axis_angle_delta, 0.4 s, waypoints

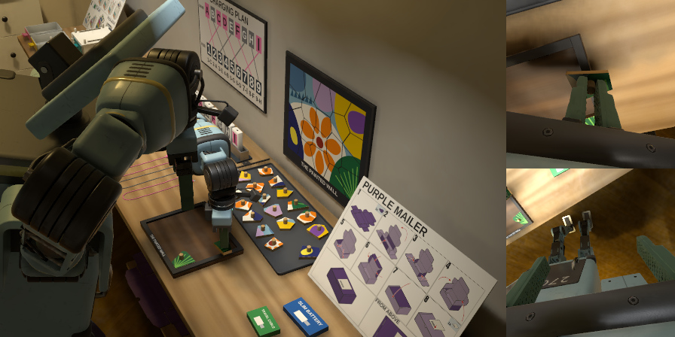R 256 -201 1294, 0 0 -100, 0 -100 0, 110. L 379 133 868, 1 0 -100, -24 -97 0, 11. Base. Camera 188 -1056 1873, 19 82 -54, 97 -22 0

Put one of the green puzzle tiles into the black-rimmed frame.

right position: 0.0 0.0 0.0; rotation: -0.98 -0.18 0.07 0.1
left position: -6.7 2.1 -0.5; rotation: 0.24 0.97 0.09 0.4; gripper: 0.7
base: 0.0 0.0 0.0
